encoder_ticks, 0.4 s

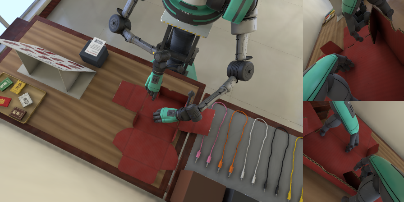R joints 46 24 -64 112 13 -89 63, 451 7 43, -1 0 -100, 100 7 -1, 47, tips 16 4 124, 15 90 125, 6 42 77, -10 40 66, -22 39 60. L joints 48 30 -42 78 76 -70 -54, 548 111 15, 2 -1 -100, -22 97 -2, 87, tips 11 7 123, 21 -96 125, 3 -95 124, -12 -98 121, -27 -97 106. Torso joints 243. Base. Camera 822 120 975, -32 -11 -94, -42 91 3
2569,2318,1318,3328,2199,1031,2764,47,16,4,124,15,90,125,6,42,77,-10,40,66,-22,39,60,2598,2392,1569,2932,2911,1247,1437,87,11,7,123,21,-96,125,3,-95,124,-12,-98,121,-27,-97,106,243,0,0,2048

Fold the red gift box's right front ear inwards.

2579,2307,1324,3312,2206,1031,2756,48,15,4,124,15,90,125,6,43,77,-10,40,67,-21,39,60,2594,2385,1563,2912,2911,1250,1426,84,15,2,124,21,-96,125,4,-97,126,-12,-97,121,-27,-98,106,242,0,0,2048
